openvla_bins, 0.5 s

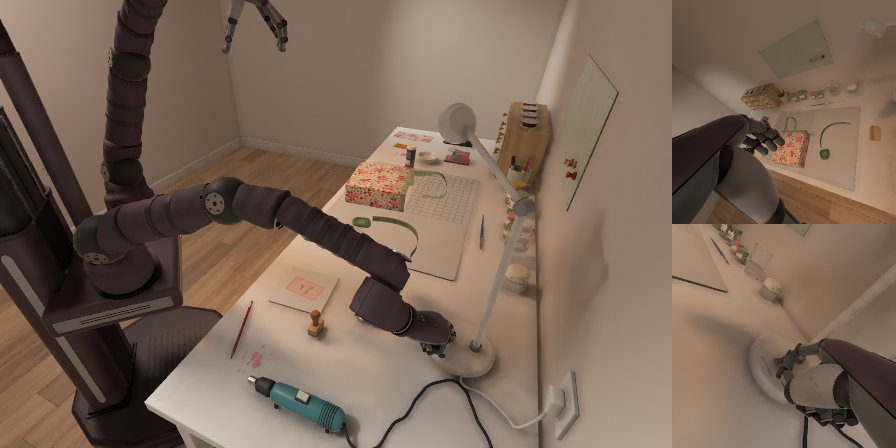R 201 286 801, 13 80 59, 96 -25 12, 0, tips 35 89 105, 29 118 140, 5 31 68, -9 30 61, -21 31 56. L -197 -426 856, 0 82 57, -94 20 -29, 114, tips 15 24 137, 21 -109 141, 4 -109 141, -13 -110 136, -28 -111 118. Camera 1476, 0 -83 -56

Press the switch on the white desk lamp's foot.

129 126 126 128 129 128 0 128 128 128 129 127 128 128 128 128 128 128 128 128 128 128 128 128 128 128 128 128 255 128 128 128 128 128 128 128 128 128 128 128 128 128 128 128
